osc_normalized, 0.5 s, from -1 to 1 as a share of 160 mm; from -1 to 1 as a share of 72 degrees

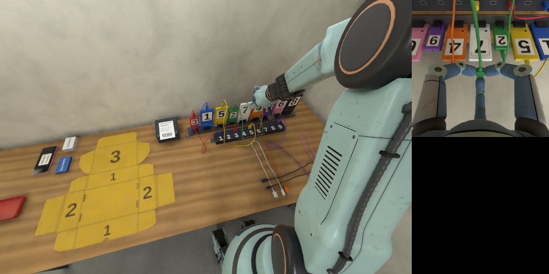R 539 -171 992, 58 0 -81, 41 86 30, 16, tips 0 -16 132, 14 8 132, -14 8 132. Base. Camera 43 192 1509, 56 -14 -82, -24 -97 0

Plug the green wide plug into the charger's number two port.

[0.323, 0.001, -0.211, 0.000, 0.000, 0.000, 0.98, 0.000, 0.000, 0.000, 0.000, 0.000, 0.000, 0.000, 0.000, 0.000, 0.000, 0.000, 0.000]
